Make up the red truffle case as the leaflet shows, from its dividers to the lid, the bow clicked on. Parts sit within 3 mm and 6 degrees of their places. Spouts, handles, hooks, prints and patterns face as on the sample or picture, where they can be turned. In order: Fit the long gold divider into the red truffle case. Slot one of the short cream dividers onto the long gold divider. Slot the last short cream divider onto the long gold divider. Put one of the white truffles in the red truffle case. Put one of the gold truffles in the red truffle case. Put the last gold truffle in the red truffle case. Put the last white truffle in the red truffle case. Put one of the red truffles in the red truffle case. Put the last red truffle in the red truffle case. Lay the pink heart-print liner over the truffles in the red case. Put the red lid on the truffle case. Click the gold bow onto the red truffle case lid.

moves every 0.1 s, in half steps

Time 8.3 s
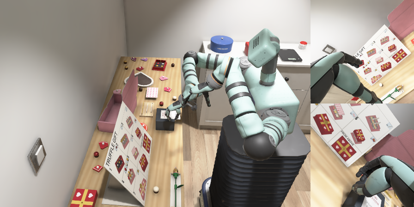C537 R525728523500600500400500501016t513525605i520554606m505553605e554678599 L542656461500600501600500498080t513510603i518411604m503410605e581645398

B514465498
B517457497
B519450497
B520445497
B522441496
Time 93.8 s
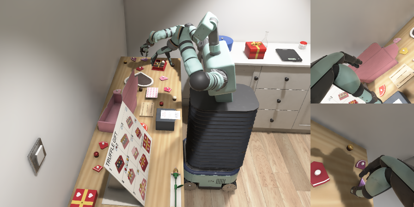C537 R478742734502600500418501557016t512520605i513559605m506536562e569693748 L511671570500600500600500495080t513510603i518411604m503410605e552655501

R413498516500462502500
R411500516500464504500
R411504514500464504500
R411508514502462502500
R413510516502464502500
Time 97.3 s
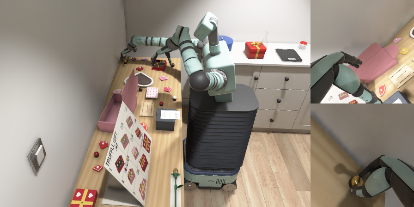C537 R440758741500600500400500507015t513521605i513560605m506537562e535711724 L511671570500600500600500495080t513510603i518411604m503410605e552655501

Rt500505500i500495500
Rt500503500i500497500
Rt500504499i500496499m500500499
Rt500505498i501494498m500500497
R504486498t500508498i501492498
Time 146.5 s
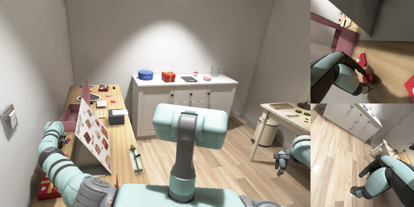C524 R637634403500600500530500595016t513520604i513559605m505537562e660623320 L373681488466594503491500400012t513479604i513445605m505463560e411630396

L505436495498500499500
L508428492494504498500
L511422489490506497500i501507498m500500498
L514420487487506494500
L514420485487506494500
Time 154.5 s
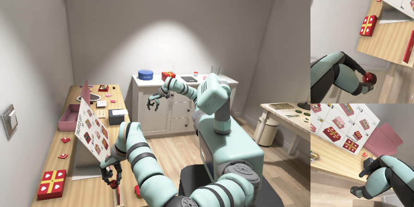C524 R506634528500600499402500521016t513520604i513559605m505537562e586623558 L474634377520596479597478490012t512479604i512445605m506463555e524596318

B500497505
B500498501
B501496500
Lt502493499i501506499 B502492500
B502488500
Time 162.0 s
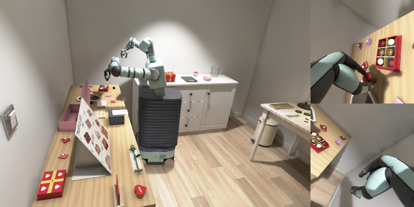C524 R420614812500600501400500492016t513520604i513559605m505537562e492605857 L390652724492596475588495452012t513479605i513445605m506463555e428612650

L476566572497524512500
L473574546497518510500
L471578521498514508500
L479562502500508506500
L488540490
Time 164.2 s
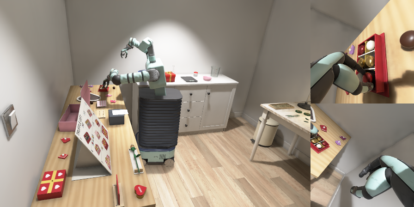C524 R420614812500600500400500492016t513520604i513559605m505537562e492605857 L381681734480595474579500438012t513479605i513445605m506463555e428633658

L502498499
hold
hold
Lt500497499i500503499
Lt500501500i500501500
Li500499500
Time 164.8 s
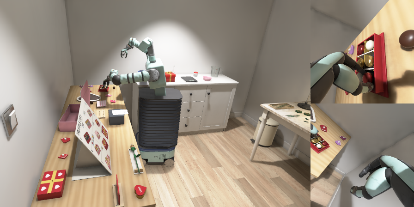C524 R420615812500600500400500492016t513520604i513559605m505537562e492605857 L381681734480595474579500438014t513480605i512444606m506463555e428633658

Lt500502500i500498500
Lt500502500i500498500
Lt500503500i500498500
Lt500503500i500498500
Lt500503500i500498500
L502488499t500504500i500498500
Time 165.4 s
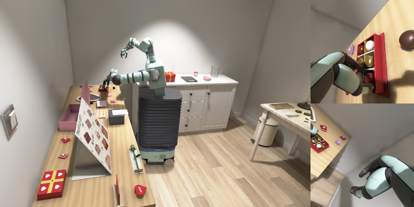C524 R420615812500600500400500492016t513520604i513559605m505537562e492605857 L381681734480595474579500438015t513481604i513443605m506463555e428633658

L502472499i500497500
L505462495t500501500m500500501
L511460491502496501500t500498500i500499500m500500504
L514464471506488502500t500497500i500501500m500500505
L519468441510480501500i500501500m500500505
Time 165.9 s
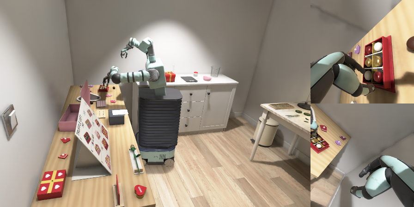C524 R420615812500600500400500492016t513520604i513559605m505537562e492605857 L383673731480595476581502442018t513482604i513440605m506464559e428629655

L519474416513476499500t500498500
R503496497 L519480402513472499500e521486417
L516486397513470499500m500500501
L514490396513470497500
L514496396511470497500
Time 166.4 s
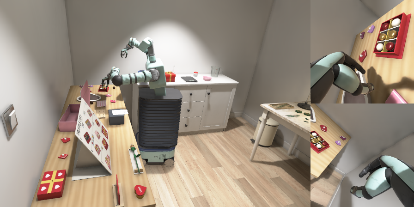C524 R420615812500600500400500492016t513520604i513559605m505537562e492605857 L388669706486598484593508465016t513481605i513441605m506464562e435626632

L514498396509470496500
L512498396511470497500
L512500396511470497500
L512502396509470496500
L512504396509470496500
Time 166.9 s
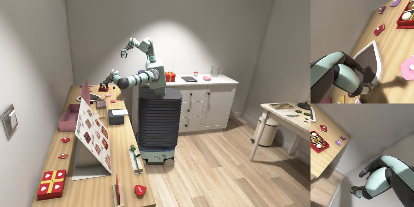C524 R420615812500600500400500492016t513520604i513559605m505537562e492605857 L391669678492599491600507493016t513481605i513441605m506464562e449624611

L512506397510472494500
L511508399508472494500
L511510401507472496500
L509514409507474496500
L508516427505478495500
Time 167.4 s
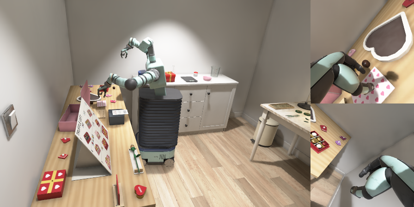C524 R420614811500600500400500492016t513520604i513559605m505537562e492605857 L394673651498600499598502520016t513481605i513441605m506464562e466621599

L505518452503486497500
L503514476501494498500
L503504490
L502498499
hold
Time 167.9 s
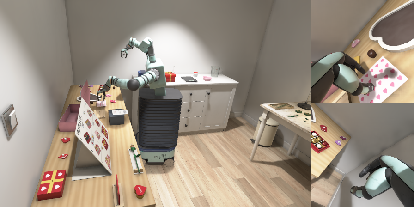C524 R420614811500600500400500492016t513520604i513559605m505537562e492605857 L394676644500600500596500526016t513481605i513441605m506464562e469620597

hold
hold
hold
L501498502e495496503
hold
hold
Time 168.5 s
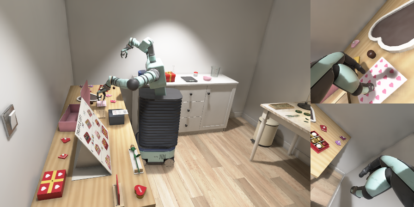C524 R420614811500600501400500492016t513520604i513559605m505537562e492605857 L394676644500600500597500526016t513481605i513441605m506464562e469620597

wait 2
Lt500501500i500497500m500500501
Lt499513501i500484499m499498507
Lt498531497i502466494m498478529
Lt499542489i504460489m498445533
Lt499536486i505468487m499432519
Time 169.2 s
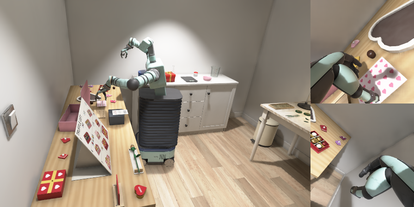C524 R420614811500600501400500492016t513520604i513559605m505537562e492605857 L394676644500600500597500526068t512508603i514410601m504445591e469620597

Lt500523486i504480489m500449502
Lt501511491i502490493m500476494
Lm500489495
hold
L502500499t500494505i500507505m500504505
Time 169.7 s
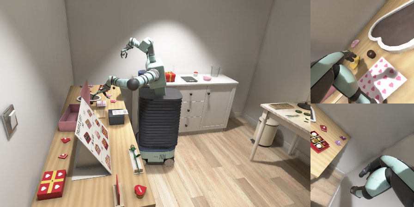C524 R420614811500600501400500492016t513520604i513559605m505537562e492605857 L394676644500600500597500526080t513531589i518390590m503390591e469620597

L502502499t500489509i500512509m500511509
L502506499t500489508i500512509m500512509
L504510499500498500500t500492505i500511507m500512507
L504512499t500495503i500504503m500506503
L504512499i500504503m500505503
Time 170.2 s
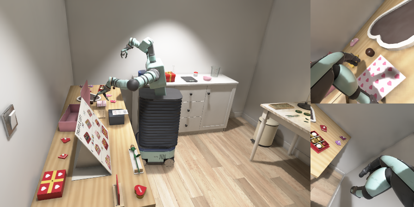C524 R420614811500600500400500492016t513520604i513559605m505537562e492605857 L395679644500600500596500527080t513519599i518405600m503405602e469621597

L504512499t500496502i500503502
L502512501t500498501i500502500m500501500
L502514501t500499500i500506503m500503501
L502512501t500501500i500501501m500500501
L502510499t500499500i500500499m500501500
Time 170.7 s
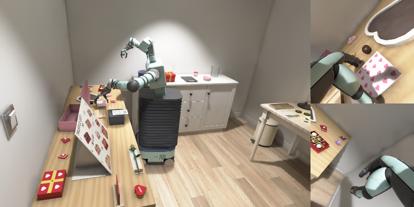C524 R420614811500600500400500492016t513520604i513559605m505537562e492605857 L395683644500600500596500527080t512516600i518408603m503408604e469623597

L502508499t500491503i500505501m500502500
Lt500498501i500499499m500499499
L502500501
Lm500498500
Li500499500
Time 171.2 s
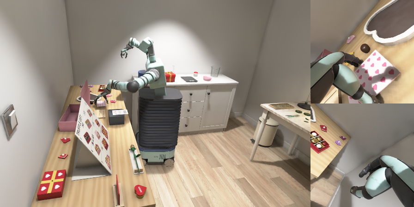C524 R420614811500600500400500492016t513520604i513559605m505537562e492605857 L395684644500600500596500527080t512513602i518407602m503407604e468624597

hold
Lt500495502i500505502m500505501
Lt500490503i500511503m500511502
Lt500498501i500502501m500501500
Lt500495502i500504502m500502501
Lt500501500i500505500m500505500
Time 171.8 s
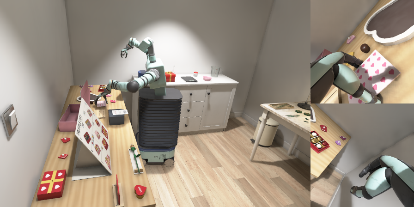C524 R420614811500600501400500492016t513520604i513559605m505537562e492605857 L395684644500600500596500527080t512507604i518414605m504413605e468624597

Lt500495501m500506501
Lt500499500i500502500m500505500
Lt500494502i500499501m500499500
Lt500491502i500502501m500499500
Li500504501
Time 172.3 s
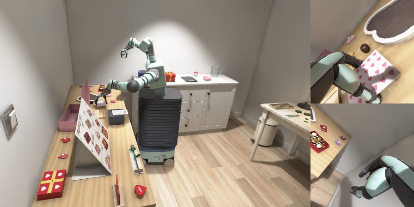C524 R420614811500600500400500492016t513520604i513559605m505537562e492605857 L395684644500600500596500527076t512505605i518416606m504416605e468624597

Lt500493501i500506501m500503500
Lt500494501
hold
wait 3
L502488501
L501470502
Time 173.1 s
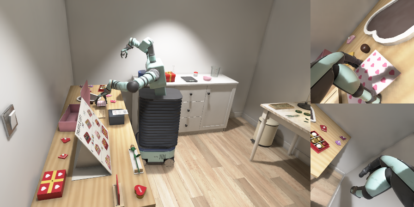C524 R420614811500600501400500492016t513520604i513559605m505537562e492605857 L395684644500600500596500527075t512505605i518417606m504417605e468624597

L497456520
L492448550500502500500
L487452575500504500500
L483462591500504500500
L481472597500504500500
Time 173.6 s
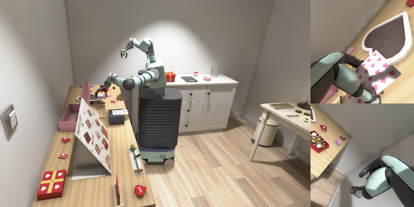C524 R420614811500600501400500492016t513520604i513559605m505537562e492605857 L392673659500600500597500525075t512505605i518417606m504417605e458623604

L483478599500504500500
L483484599501504502500
L483488599501504502500e437500572
L483490599500506500500
L483492599
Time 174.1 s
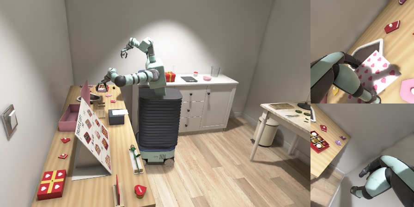C524 R420615811500600501400500492016t513520604i513559605m505537562e492605857 L386669687500600500598500521075t512505605i518417606m504417605e439623623

L483494599502504501500
L483496599501504502500
L483498599501506502500
L483500597
L483502599502504501500
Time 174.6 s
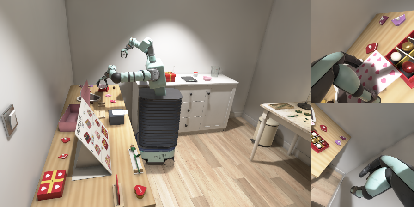C524 R420615812500600501400500492016t513520604i513559605m505537562e492605857 L381669715500600500598500517075t512505605i518417606m504417605e429624648

L483506599502504501500
L483510593501506502500
L484514587t501495501i499505501
L487516569501504502500
L492516543
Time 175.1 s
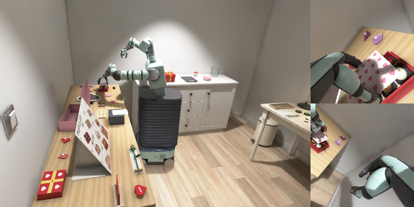C524 R420615812500600500400500492016t513520604i513559605m505537562e492605857 L376673740500600500599500513075t513505605i517417606m504417605e427627673

L497512520
L501506504
hold
hold
L502496499500500500500
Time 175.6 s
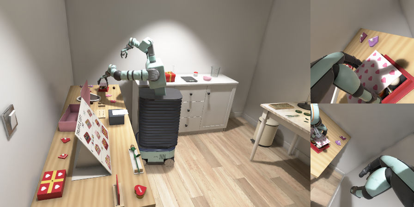C524 R420615811500600500400500492016t513520604i513559605m505537562e492605857 L375675743499600500599501513076t513505605i517417606m503417605e428628676

hold
hold
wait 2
L503496497t499494501i500504501
hold
L503496497
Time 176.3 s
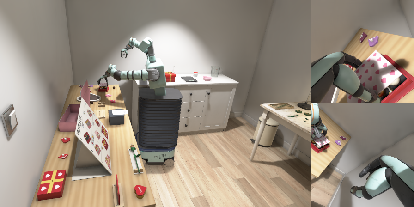C524 R420615812500600500400500492016t513520604i513559605m505537562e492605857 L375675743499600500599500513076t512505605i517417606m503417605e428628676

hold
hold
L501502496504500499500
L501508496509500498500
L503514497509500498500
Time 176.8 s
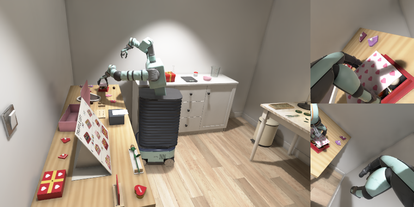C524 R420615812500600500400500492016t513520604i513559605m505537562e492605857 L375676743500600503599499513075t512505605i517417606m503417605e428629675

L503518497509498498500
L503518497
L502514499502500501500
L502506499
hold
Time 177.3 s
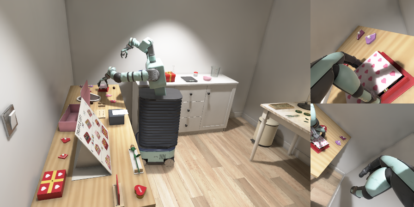C524 R420614812500600500400500492016t513520604i513559605m505537562e492605857 L375680743500600507599499513075t512505605i517417606m503417605e428632673

hold
hold
L501502498502500499500
L501504498504500499500
L502504499
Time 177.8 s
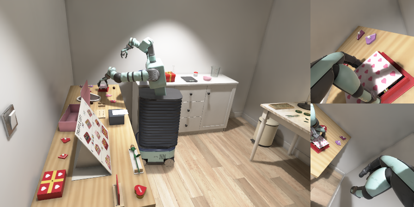C524 R420614812500600500400500492016t513520604i513559605m505537562e492605857 L375681743500600508599499513075t512505604i517417606m503417605e428633673

hold
hold
L502506499503500497500
L502506499505500495500
L502506499
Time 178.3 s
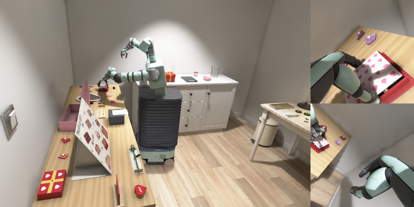C524 R420614812500600500400500492016t513520604i513559605m505537562e492605857 L375681743500599510599498514076t512505604i517417606m503417604e428633672

hold
hold
Lt500497501i500502501m500501501
L502504501t501500500i500501500m500501500
L502500499t500501500i500499500m500499500
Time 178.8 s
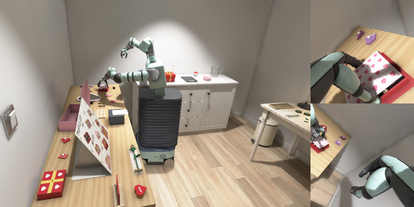C524 R420615812500600500400500492016t513520604i513559605m505537562e492605857 L375681743501599511599498514078t512507604i518416606m503417604e428633672

L504498499t500501500m500498500
Lt500501499i500498499m500497500
L504492499t500502499i500498499m500497500
L505476497t500508496i500491495m500490498
L504460493t500513494i500484492m500487496
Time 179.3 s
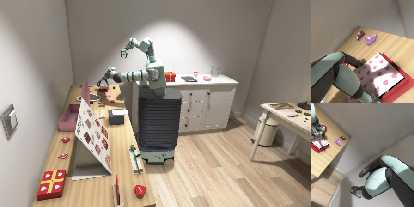C524 R420615812500600500400500492016t513520604i513559605m505537562e492605857 L375678743502599511599497513080t512512602i517412605m503409603e428632672

L510448472502500501500t500509496i500485493m500490497
L519442447i500491495m500496498
L527442426504500499500e498470418
L533446412504500499500
L534448406504498501500
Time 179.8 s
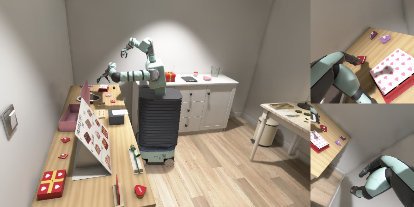C524 R420614811500600500400500492016t513520604i513559605m505537562e492605857 L381664726501599514599497513080t512519599i517404601m503402601e428625654

L534450408
L534450408502500499500t501500500i501497498
L532448407502500499500
L533450405502500499500
L534450406504500499500
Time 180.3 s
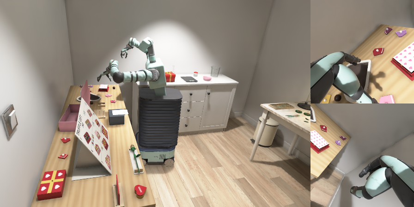C524 R420615812500600500400500492016t513520604i513559605m505537562e492605857 L390651701500598518599498514080t513519599i518404601m503402601e436618628

L534448408
L534448408502498499500
L534450408504498499500
L533450405504500501500
L533448405502500501500
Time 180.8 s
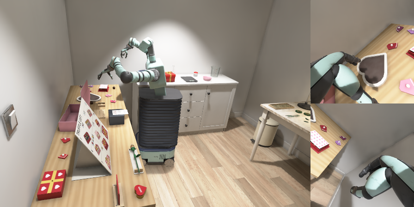C524 R420614812500600500400500492016t513520604i513559605m505537562e492605857 L398637676499598521599498514080t513519599i518404601m503402601e455610607

L534448408502500499500
L533452412504500499500
L529456419
L521466439502498501500
L515476461
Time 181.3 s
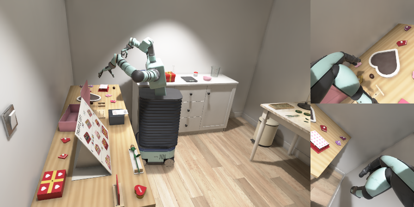C524 R420614811500600500400500492016t513520604i513559605m505537562e492605857 L406626656498597524599498515080t513519599i518404601m503402601e478603595

L508486479
hold
hold
hold
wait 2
L502498501
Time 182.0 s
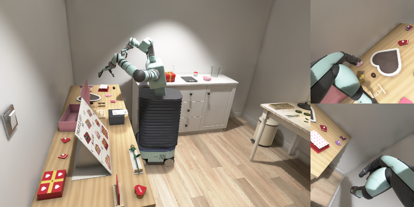C524 R420614811500600501400500492016t513520604i513559605m505537562e492605857 L406626654498597524599498515080t513519599i518404601m503402601e480602595

L501498502
hold
hold
hold
B500501500
L502498499 B500505500
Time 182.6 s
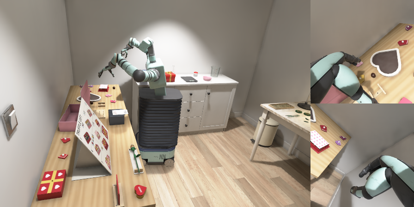C524 R420615811500600500400500492016t513520604i513559605m505537562e492605857 L406626654498597524599498515080t513519599i518404601m503402601e480602595

B499510501
B499515501
B499520501
B498525502
B498530502
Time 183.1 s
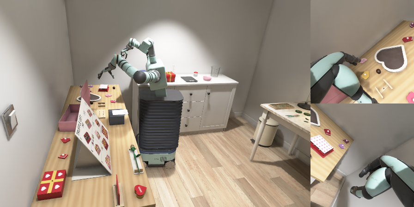C524 R421615800500600500400500491016t513520604i513559605m505537562e493605848 L408626643498597524599498516080t513519599i518404601m503402601e482602585

B498535502
B497540503
B497544503
B497548503
B496552504
